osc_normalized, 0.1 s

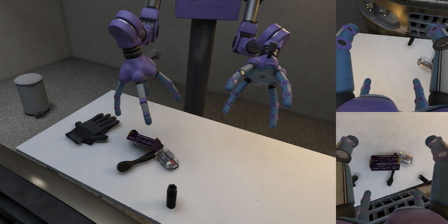R 741 -273 192, 5 25 -97, 99 10 8, 195, tips 0 -110 179, 110 0 179, 0 110 179, -110 0 179. L 845 59 263, 74 -35 -57, 11 -78 62, 195, tips 0 109 179, 110 0 179, 0 -110 179, -110 0 178. Camera 1471 -210 623, -85 1 -53, -1 100 4

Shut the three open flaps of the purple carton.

done
